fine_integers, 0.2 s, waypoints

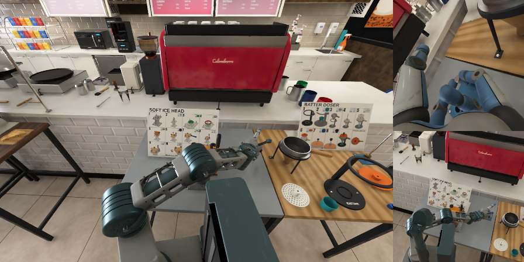R -498 -521 84, -56 -66 -50, 32 38 -87, 51, tips 0 -94 158, 14 0 159, 0 -24 98, -17 0 161. Base. Head -98 39. Camera -72 78 722, -10 -77 -64, -99 13 0
-49818,-52086,8396,-8490,-23063,13312,5096,0,-9355,15763,1374,0,15946,0,-2359,9846,-1677,0,16053,0,0,0,-17041,6886

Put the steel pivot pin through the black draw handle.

-48553,-51952,12978,-7445,-23258,12975,5064,0,-9283,15790,349,0,15469,0,-2330,9885,-1001,0,15769,-4,0,0,-17034,6887
